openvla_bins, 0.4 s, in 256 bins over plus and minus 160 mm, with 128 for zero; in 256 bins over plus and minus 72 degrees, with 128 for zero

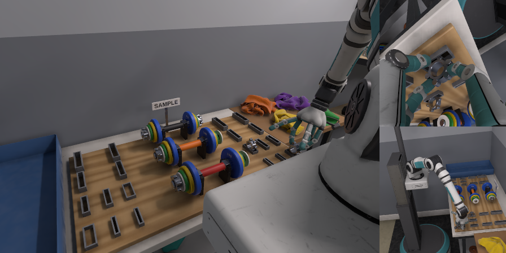R 422 65 863, -38 88 28, -79 -16 -59, 158, tips 0 -43 146, 22 -5 150, 69 95 129, -69 94 129, -21 -5 149. Base. Camera 561, 1 -87 -50

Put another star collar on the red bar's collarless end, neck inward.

88 113 98 126 127 130 255 128 128 128 128 128 128 128 128 128 128 128 128 128 128 128 128 128 128
